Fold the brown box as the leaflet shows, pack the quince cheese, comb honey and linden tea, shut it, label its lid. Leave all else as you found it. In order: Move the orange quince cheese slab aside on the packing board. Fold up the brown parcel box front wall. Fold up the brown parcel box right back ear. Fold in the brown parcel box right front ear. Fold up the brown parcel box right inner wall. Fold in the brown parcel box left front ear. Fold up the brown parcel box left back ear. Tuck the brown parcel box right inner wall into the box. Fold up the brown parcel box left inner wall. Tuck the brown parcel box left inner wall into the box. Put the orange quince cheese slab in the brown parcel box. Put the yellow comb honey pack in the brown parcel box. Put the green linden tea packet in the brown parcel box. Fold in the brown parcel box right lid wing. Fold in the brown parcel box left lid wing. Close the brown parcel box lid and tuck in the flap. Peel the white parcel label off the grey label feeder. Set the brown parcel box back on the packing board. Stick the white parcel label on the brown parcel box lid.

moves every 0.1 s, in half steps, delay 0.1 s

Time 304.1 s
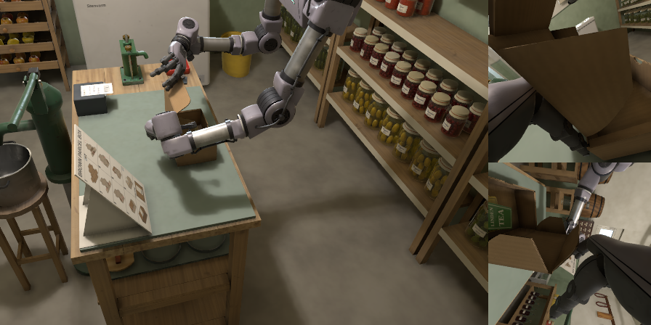C541 R442669547430548447554486417096t515488623i526604625m505606625r489540566l473537559e533659619 L450710518501598520546518413096t515512623i526395624m505393626r489460566l473462559e535654494

R538540496500502500500
R552540502i500502499m500500501
R556542509
R555542516501500504500i500503499
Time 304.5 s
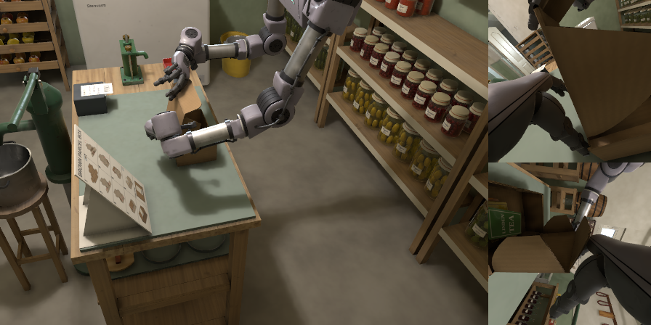C541 R447677546430548448553486416096t515488623i526604625m505607625r489540566l473537559e540659617 L450710518501598520546518413096t515512623i526395624m505393626r489460566l473462559e535654494

R553538520500500508500
R552540522497500514500i500504499
R551540523496500518500i500502499
R549546525493500524500 L500502500
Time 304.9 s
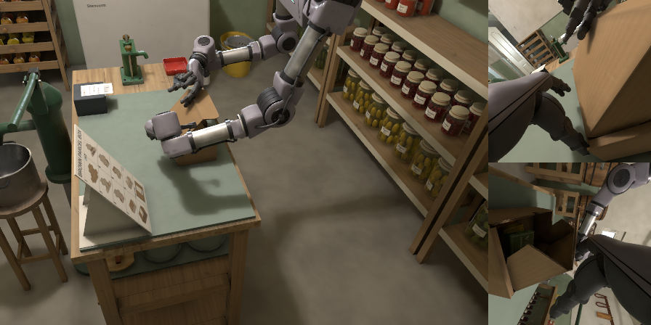C541 R458685550428544447553487416096t515488623i526606624m505606626r489540566l473537559e552657620 L450710518501598520546518413096t515512623i526395624m505393626r489460566l473462559e535654494

R541540522493500524500 L499506501499502501500
R500492506500500506500 L497506503
R462440490509500483500 L497506503499502501500
R455426488513502470500 L494504503500502503500
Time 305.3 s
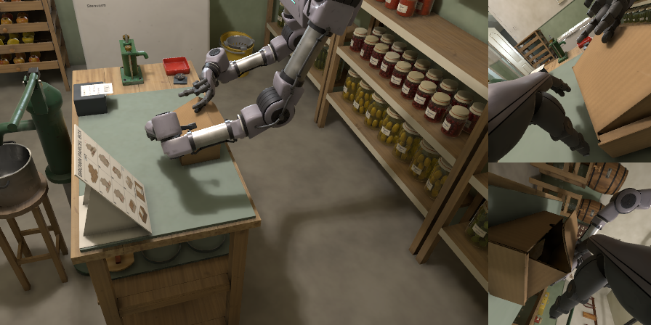C541 R465690553423534445555490417096t515488623i526604625m505606626r489540566l473537559e559655621 L450711518500598520546517413096t515512623i526395624m505393626r489460566l473462559e534653494

R479444496513502468500i500504498 L496504501499502504500
R507466501515502466500 L501506501499502501500
R520482503516504468500i500502499 L500506503499504501500
R524488505517504469500 L497506503
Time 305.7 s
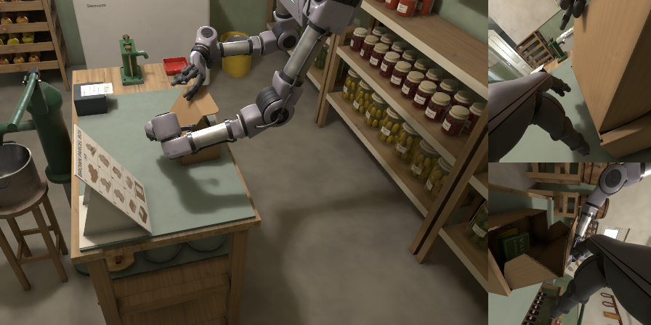C541 R460678552432555451551487415096t515488623i526604625m505606626r489540566l473537559e550657624 L450712519499598519544517412096t515512623i526395624m505393626r489460566l473462559e534653494

R525488506517504466500 L499506501500502503500
R527488507517504466500i500505498 L500506503500502503500
R525490506516506468500 L497506503499502501500
R524490505516504468500i500504499 L499504501499502501500
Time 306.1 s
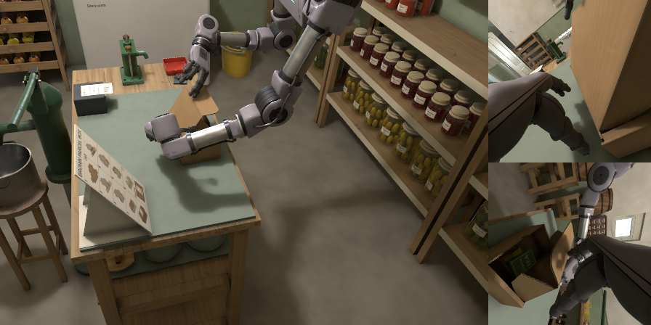C541 R466677554446575462545488411096t515488623i526602626m505606626r489540566l473537559e547657626 L449713519498598519542518411096t515512623i526395624m505393626r489460566l473462559e533653494

R524488505517504466500
R523490506519504468500
R525490506519506468500
R525490506517506466500
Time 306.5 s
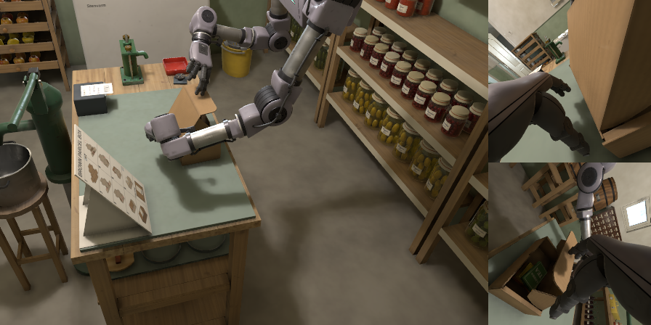C541 R472675556464590475539490408096t515488623i526605624m505606626r489540566l473537559e542658623 L449713519497598518541518410096t515512623i526395624m505393626r489460566l473462559e533653495

R523490506516504470500
R513494502510502482500
hold
R500500500500500497500
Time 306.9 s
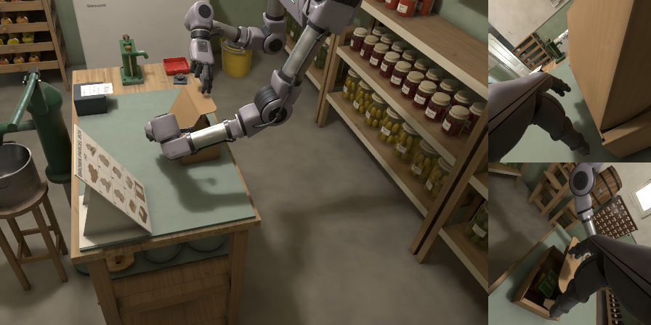C541 R477674557481597486534493406096t515488623i526606624m505606626r489540566l473537559e538659618 L449713519497598518541518410096t515512623i526395624m505393626r489460566l473462559e533653495

hold
hold
hold
hold
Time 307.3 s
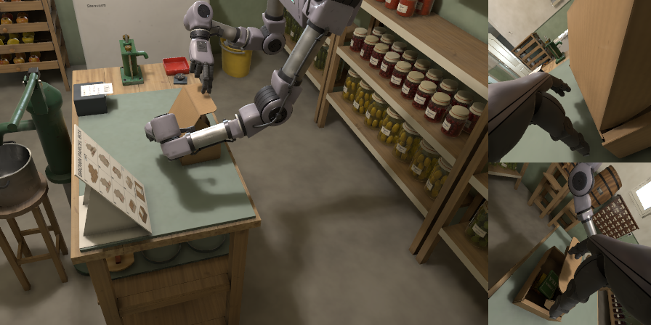C541 R477674557483598487534493406096t515488623i526606624m505606626r489540566l473537559e537659618 L449713519497598518541518410096t515512623i526395624m505393626r489460566l473462559e533653495

R501500499
hold
hold
hold
R490500498501494496500 L508500503500498500500
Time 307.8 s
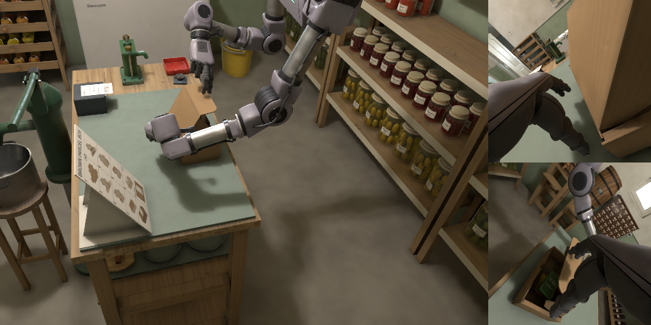C541 R477674557483598487534493406096t515488623i526606624m505606626r489540566l473537559e537659618 L449713519497598518541518410096t515512623i526395624m505393626r489460566l473462559e533653495

R484500498501490493500 L517500506500496500500
R496516501501494496500 L520500506500496500500
R517538509 L520500506500496500500
R527550510 L524500507
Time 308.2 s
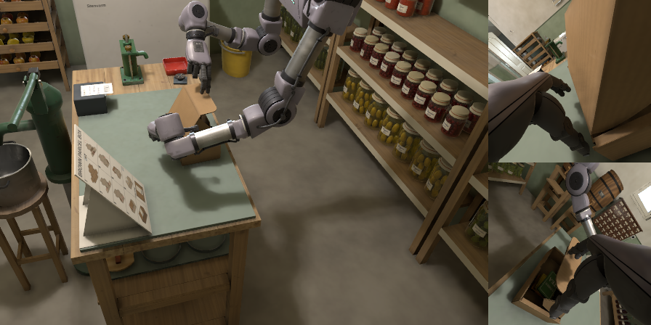C541 R475675557486598487538493408096t515488623i526606624m505606626r489540566l473537559e534659617 L451713520497598518543518411096t515512623i526395624m505393626r489460566l473462559e537654496

R524552510 L523500506500498500500
R511554506 L511500503500498500500
R506556503
R499552499m500499500
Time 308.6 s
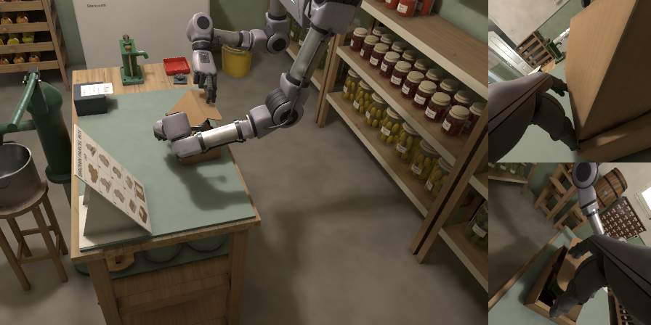C541 R480685559486598487538493408096t515488623i526606624m505607625r489540566l473537559e542658620 L455713521496598518544517412096t514512623i526395624m505393626r489460566l473462559e541656497

R494548497
R493546496 Lt502501500
R493540496
R494526497
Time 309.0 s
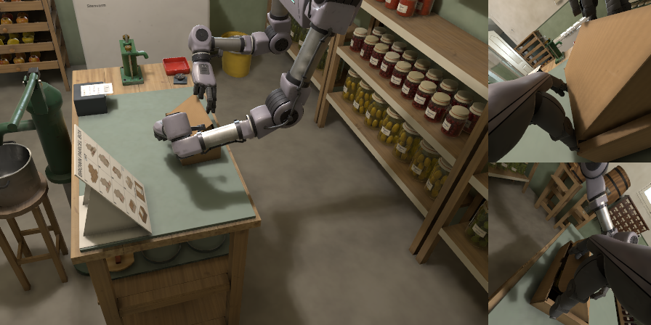C541 R479696559487598486538492408096t515488623i526606624m505607625r489540566l473537559e543658619 L455713521497598518545517412096t514512623i526395624m505393626r489460566l473462559e541656497

Lt503500500
Rm500499501
Rm500498501 Li500502500
R497502500 L501500501i500503501
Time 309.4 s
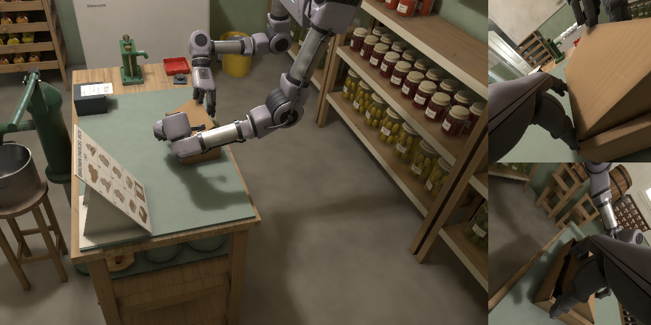C541 R479699558486598486539493408096t515488623i526606624m505607625r489540566l473537559e543658619 L455713521497598518545517412096t514514622i526394624m505393626r489460566l473462559e541656497

R500512503501500499500 Lt503498501i500504501
R504522504r500499500 Li499506502
R507526504503500497500 Lt503498501
R511526506504500493500 Li499506502
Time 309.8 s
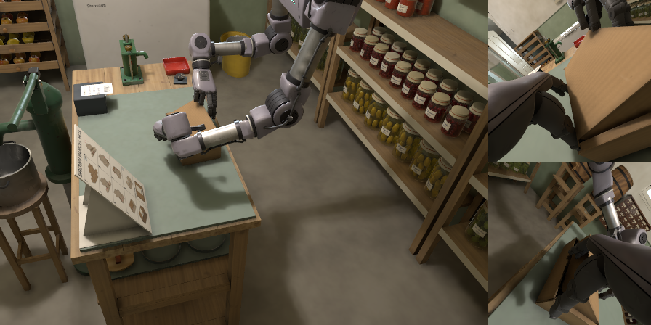C541 R480702559488598486539492408096t515488623i526606624m505607625r489540566l473537559e544658619 L455713521497598518544517412096t515513623i525399625m505393626r489460566l473462559e541656497

R515522507507500485500m500498500
R518520507510502479500m500498500
R513526504509502483500 Li500501500
R507532501506500489500m500501500 Lt498501500i501493499
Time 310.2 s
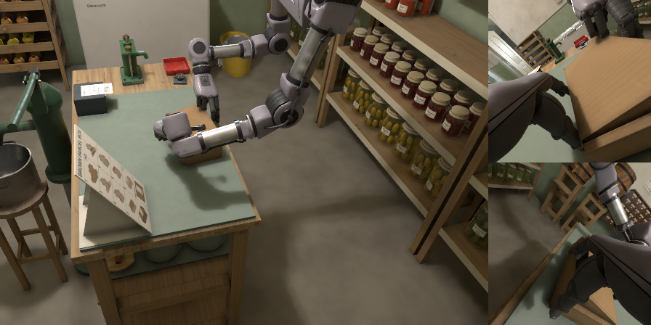C541 R484707561499600492539493408096t515488623i526606624m505605625r489539566l473537559e543658619 L455713521497598518545517412096t517511623i525404627m505393626r489460566l473462559e541656497

R503532500503500494500r500501500 Li501491498
R500528500 Li501492498
R500526500
R500522500
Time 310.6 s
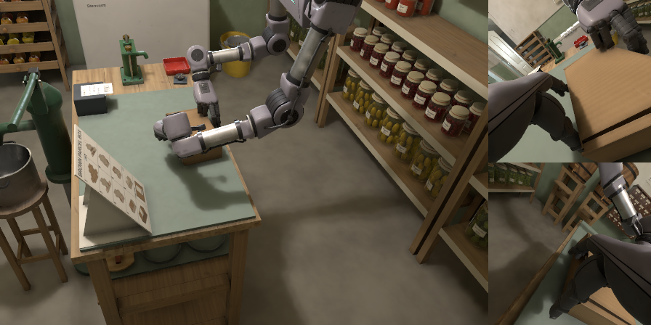C541 R484713561502600493538493408096t515488623i526606624m505606625r489540566l473537559e541659618 L455713521497598518545517412096t516512623i526394624m505393626r489460566l473462559e541656497

R500514500
R500506500501500499500
hold
hold
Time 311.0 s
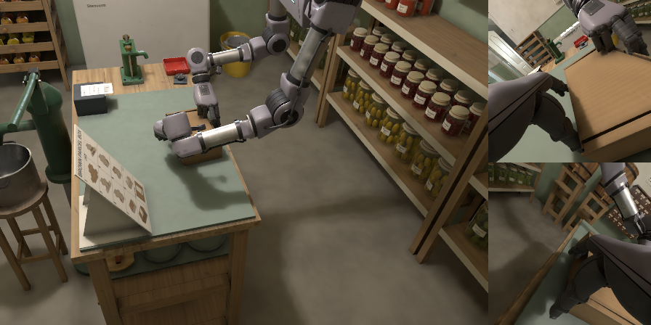C541 R484715561502600493538492408096t515488623i526606624m505606625r489540566l473537559e541658617 L455713521497598518545517412096t516512623i526394624m505393626r489460566l473462559e541656497

R511470506r500500501 L499472476
R521434510t500502501i500496501m500498500 L498442452
R514412506t500505501i499492501m500495500 L504428441
R499410504t500508501i499490501m500492500 L516426445t499494502i500502501m500502500
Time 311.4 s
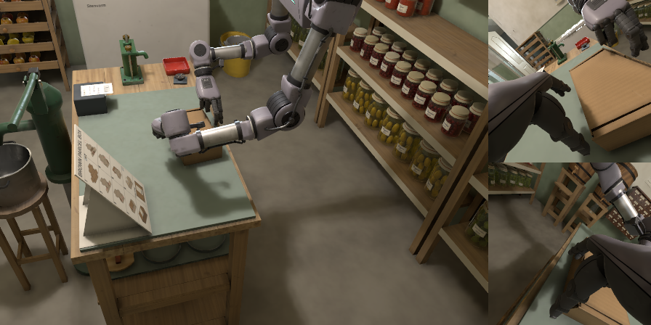C541 R487706562502600493538493408096t515489623i526603625m505605625r489540566l473537559e543658619 L455706515496598518545517412096t516512623i526394624m505393626r489460566l473462559e542656494

R474414511t500509501i499491500m500490500 L533432448t499490501i500505501m500505499
R455422516t500510500i499491500m500490500 L546442450t500492501m500505500
R443428516t500510500i499490500m500489500 L559454451t500495500i500505500m500505500
R443434516t500511500i499490500m500489500 L567460451t500496500i499505500m500505500
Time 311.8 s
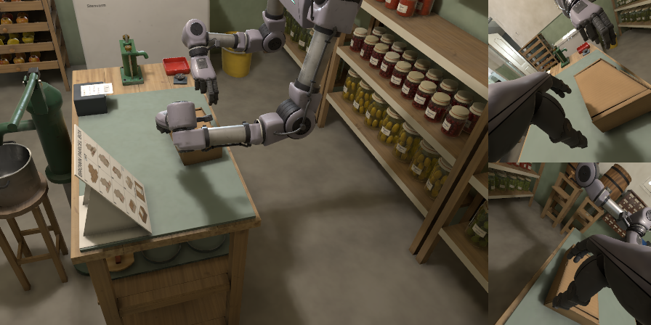C541 R481689565502600494538493408075t515501624i524590626m505593625r489540566l473537559e537658622 L463692504496598518545517412089t515503624i525399625m505398625r489460566l473462559e548656484

R465460509t500511500i499489500m500489500 L573464451t500496500i500505500m500505500
R487486504t500511500i499489500m500490500 L568466456t500496500i499505500m500505500
Rt500511500i499489500m500490500 L547478471t500495500i500505500m500505500
Rt500510500i499494500m500489500 Lt500495500i500505500m500505500
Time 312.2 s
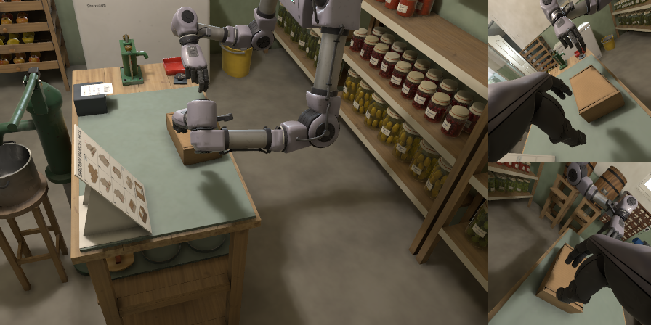C541 R474681566503600493538493408047t515515624i523575626m505579625r489540566l473537559e527658624 L477684494496598517545517412078t515498624i525406625m505405625r489460566l473462559e562653472

Rt500509500i499495500m500495500 Lt500495500i500505500m500505500
Rt500503500i500497500m500495500 Lt500496500i500505500m500505500
Rt500503500m500497500 Lt500496500i500505500m500505500
Rt500503499i500497499m500497499r500500499 Lt500496500i500505500m500505500
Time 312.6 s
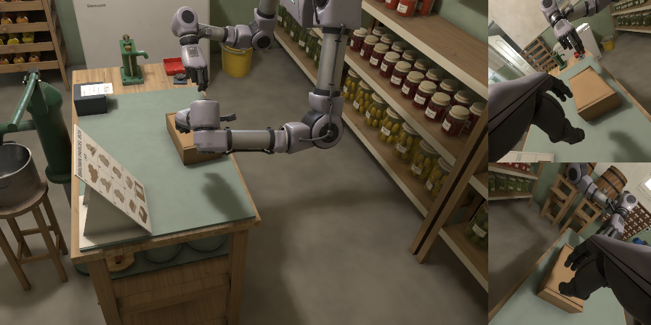C541 R474682566503600494538493408031t515523625i522569626m505570625r489540566l473537559e527658624 L478684494497598518545517412065t515492624i524413625m505411625r489460566l473462559e564652470

Rt501510497i500494498m500495498r500500497l500501498 Lt500496500i500505500m500505500
Rt500501500i500499500m500499500r500499500l500501500 Lt500496500i500505500m500505500
Rt500505500i500498500m500497500r500500499l500500499 Lt500496500i500505500m500505500
Rt499496501i500503501m500502501r500500501l500500501 Lt500496500i500505500m500505500
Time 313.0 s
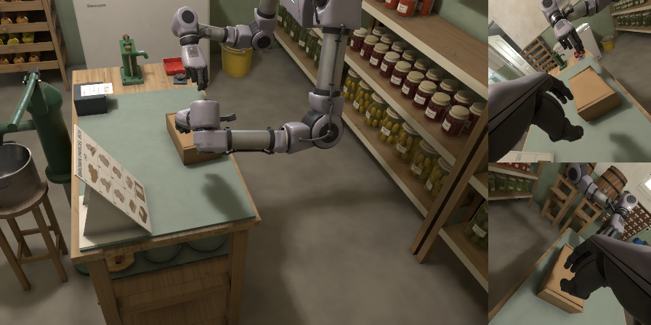C541 R474682566503600494538493408022t515529623i522566625m505566625r489540565l473538559e527658624 L478684494497598518545517412054t515488624i524419625m505417625r489460566l473462559e564652470

Lt500496500i500505500m500505500
Rr500500501l500500501 Lt500496500i500505500m500505500
Lt500496500i500505500m500505500
Lt500496500i500505500m500505500
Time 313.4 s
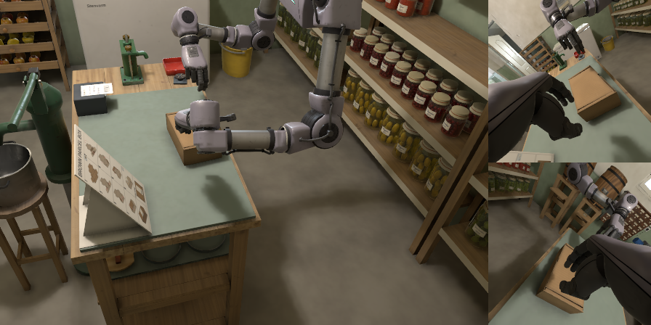C541 R474682566503600494538493408026t515526624i522568625m505568625r489540566l473538559e527658624 L478684494497598518545517412043t515483624i523426625m505424625r489460566l473462559e564652470

Lt500496500i500505500m500505500
Lt500496500i500505500m500505500
Lt500496500i500505500m500505500
Lt500495500i500505500m500505500
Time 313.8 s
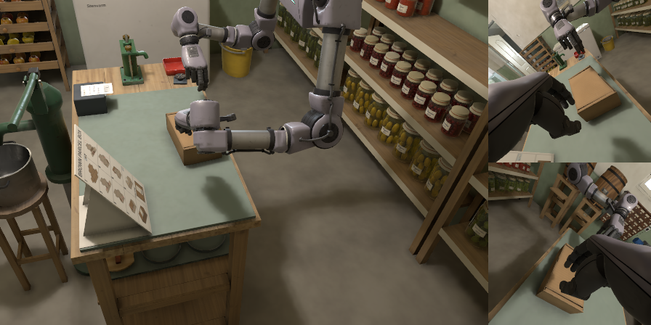C541 R474682566503600494538493408027t515526624i522568625m505568625r489540566l473538559e527658624 L478684494497598518545517412032t515478625i522432625m505430625r489460566l473462559e564652470

Lt500495500i500505500m500505500
Lt500495500i500505500m500505500
Lt500495500i500505500m500505500
Lt500495500i500505500m500505500
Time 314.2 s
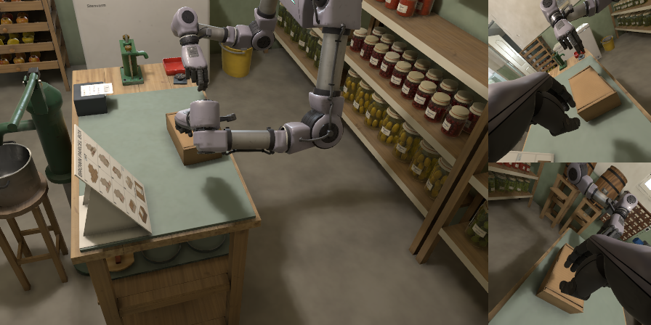C541 R474682566503600494538493408027t515526624i522568625m505568625r489540566l473538559e527658624 L478684494497598518545517412020t515472625i522438625m505437625r489460566l473462559e564652470

Lt500495500i499505500m500505500
Lt500495500i499505500m500505500
Lt500495500i499506500m500505500
Lt499495500i499506500m500505500
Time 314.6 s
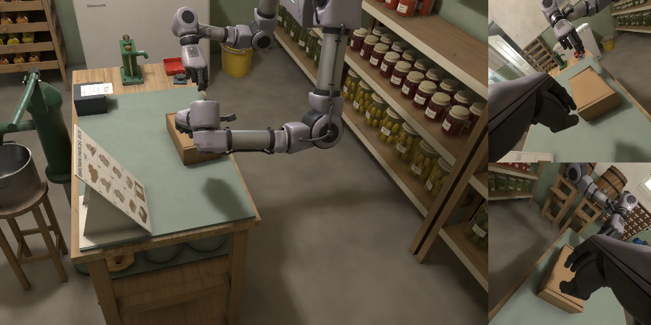C541 R474682566503600494538493408027t515526624i522568625m505568625r489540566l473538559e527658624 L478684494497598518545517412007t516466625i521445626m505443625r489460566l473462559e564652470

Lt499495500m500505500
R483504508494510503500 Lt500494500m500504500
R460512519486522505500 Lm500501499
R443518528482530507500 Lt501493497i500503498m500504498r500500499
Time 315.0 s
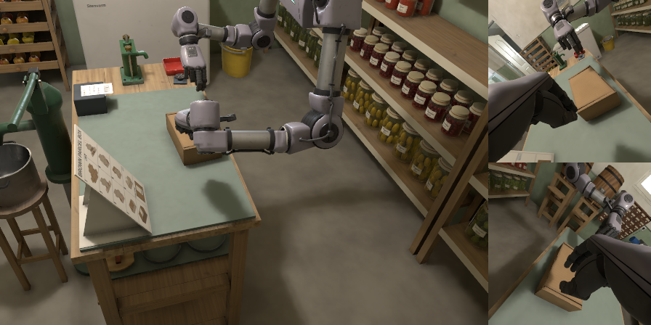C541 R472682567501600491534491406027t515526624i522568625m505568625r489540566l473538559e527657626 L478684494497598518545517412000t515460625i521449626m505449626r489460566l473462559e564652470

R440520528480532508500 Lt501491497i500505498m500505498r500500497l500500498
R442520526480532508500 Lt501496499i500503499m500502500
R443520528480532508500 Lt501496499m500501500r500500497l500500497
R442520526480532508500 Lt501497499r500500497
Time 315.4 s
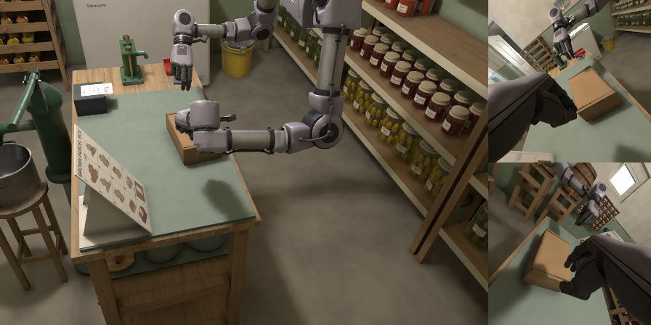C541 R459686572493597477513479403027t515526624i522568625m505568625r489540566l473538559e526654638 L478684494497598518545517412000t515459625i521449626m505451625r489460563l473462557e564652470

R440522525480532508500 Lt500497499i500503499l500499498
R442520526480532508500 Ll500499500
R442520526481534510500 Lr500500501
R442520526481534510500 Lr500500501
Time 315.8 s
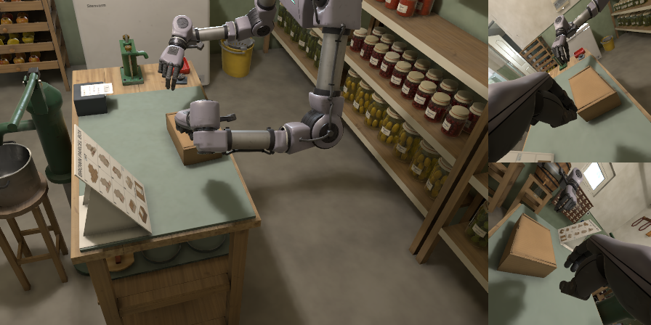C541 R446690577482592466492465407027t515526624i522568625m505568625r489540566l473538559e527652643 L478684494497598518545517412000t515459624i521449626m505451625r489460561l473461556e564652470

R442522523480534508500
R442522523480532508500
R440522525481532510500
R442520526481534510500
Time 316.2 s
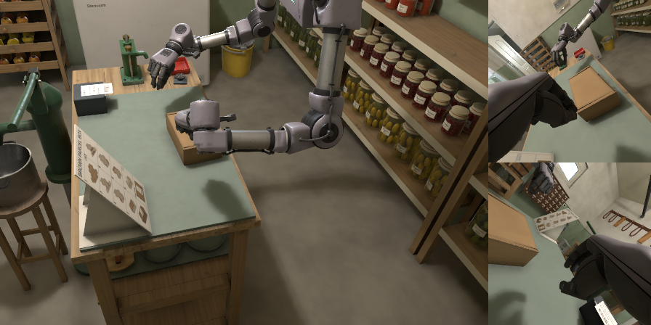C541 R434694582469586459474451417027t515526624i522568625m505568625r489540566l473538559e527653642 L478684494497598518545517412000t515459625i521449626m505451625r489460562l473461556e564652470

R443520525480534508500
R442522523480534508500
R440522522481534510500
R440522522481534510500
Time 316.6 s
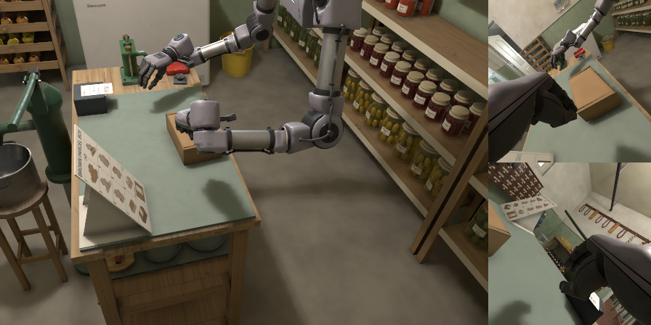C541 R421698587454578457459438433027t515526624i522568625m505568625r489540566l473538559e526655636 L478684494497598518545517412000t515459625i521449626m505451625r489460562l473461556e564652470

R442522523481534510500
R440520522482534507500
R442520521482532507500
R442522521483532508500
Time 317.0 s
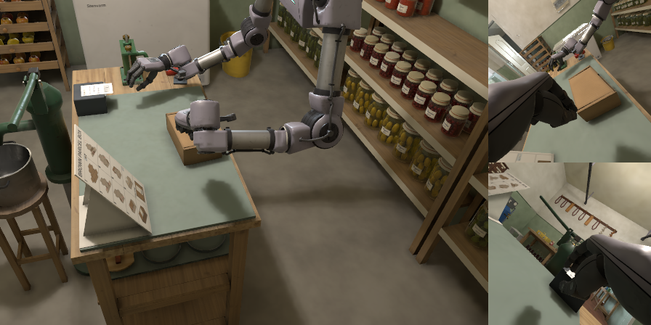C541 R408702592440569458449428453027t515526624i522568625m505568625r489540566l473538559e521656627 L478684494497598518545517412000t515459625i521449626m505451625r489460562l473461556e564652470

R442522521483534508500
R459514512487524504500
R482506504494512503500
hold
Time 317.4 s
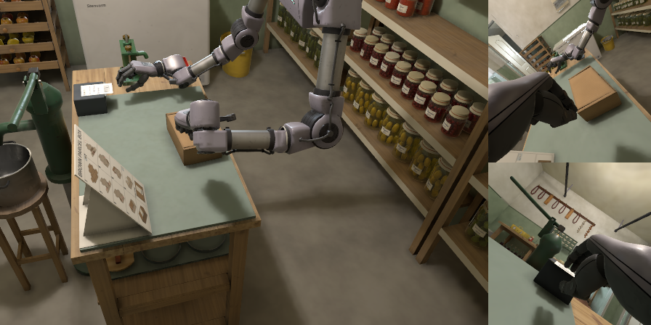C541 R398705595430562463445421471027t515526624i522568625m505568625r489540566l473538559e512655619 L477684494496598518545517412000t515459625i521449626m505451625r489460562l473461556e564652470

hold
hold
hold
hold
R500500500
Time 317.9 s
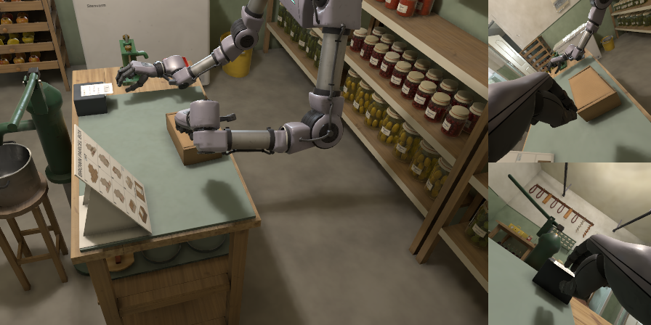C541 R398705596430561464446421472027t515526624i522568625m505568625r489540566l473538559e511655618 L478684494497598518545517412000t515459625i521449626m505451625r489460562l473461556e564652470

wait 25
R475500494
R451500487
R437496481
R444500482
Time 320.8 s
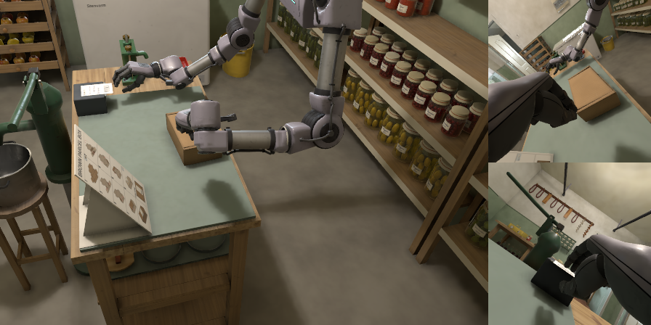C541 R393705594430561464446421472027t515526624i522568625m505568625r489540566l473538559e505653616 L478684494497598518545517412000t515459624i521449626m505451625r489460562l473461556e564652470

R468502490
hold
hold
R501500501t500501500i500498500m500499500
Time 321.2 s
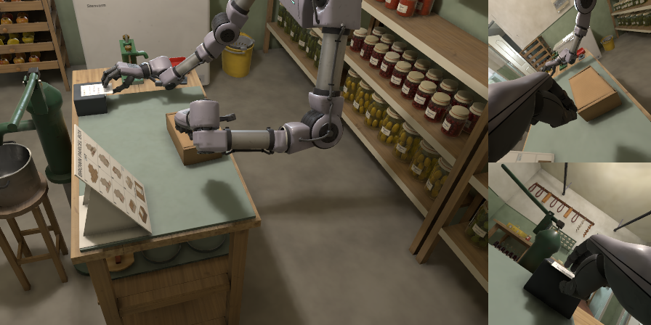C541 R385705592430561464446421472027t515526624i522568625m505568625r489540566l473538559e494648612 L477684494496598518545517412000t515459625i521449626m505451625r489460562l473461556e564652470

Rt500504500i500495500m500495500
Ri499495500
Rt500503500i499494500m500495500
Rt500503501i499494500m500495500
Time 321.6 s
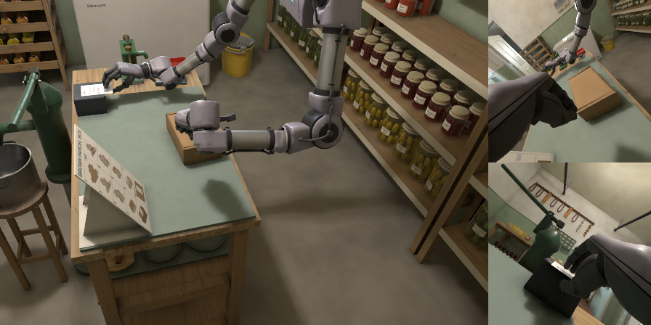C541 R385705592430561464446421472020t515529624i522564626m505564625r489540566l473538559e494649612 L478684494497598518545517412000t515459624i521449626m505451625r489460562l473461556e564652470

Ri499494500m500495500
Rt500504500i499494500m500495500
Rt500506500i499494500m500495500
Rt500506500i500499500m500495500
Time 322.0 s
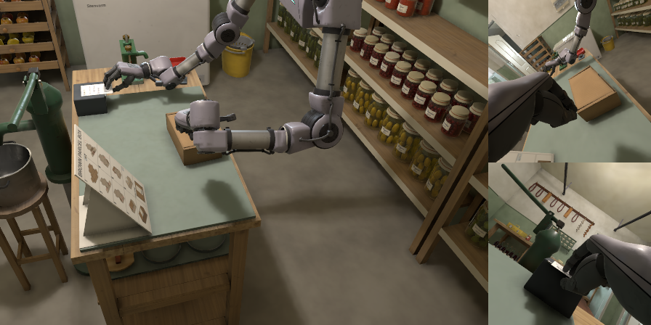C541 R385705592430561464446421472010t515532625i521557626m505558625r489540566l473538559e494649612 L478684494497598518545517412000t515459624i521449626m505451625r489460562l473461556e564652470

Rt500505500i500500499m500497500
Rt500503499i500495499m500498499
Rt501508497i499492498m500496498r500500499l500500499
Rt501510496i499492498m500494497r500500497l500500497
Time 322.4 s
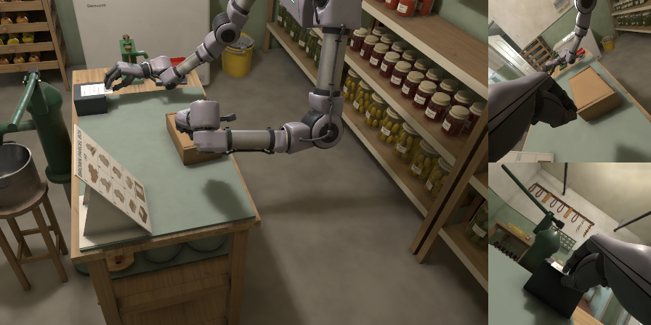C541 R385705592430561464446421472005t515536625i521555626m505556626r489540566l473538559e494649612 L478684494497598518545517412000t515459625i521449626m505451625r489460562l473461556e564652470

Rt501511496
Rt501511496i499492497m500494497r500500497l500500498
Rt501511497i499491497m500493497r500500497l500500498
Rt501511496i499490496m500493496l500500498
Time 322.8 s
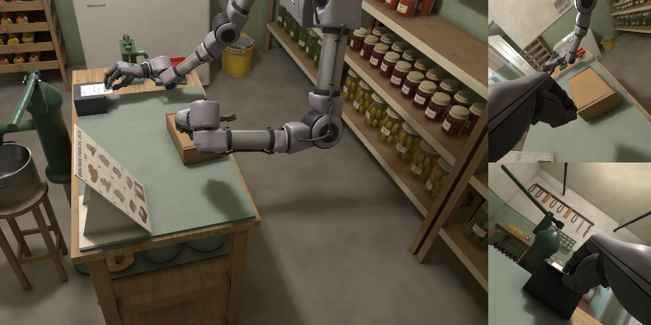C541 R385705592429561464446421472002t515538624i521554626m505556626r489540563l473538556e494649612 L478684494497598518545517412000t515459624i521449626m505451625r489460562l473461556e564652470

Rt501512496m500493496r500500497l500500498
hold
Ri499490496m500493497r500501497l500501498
R503502500
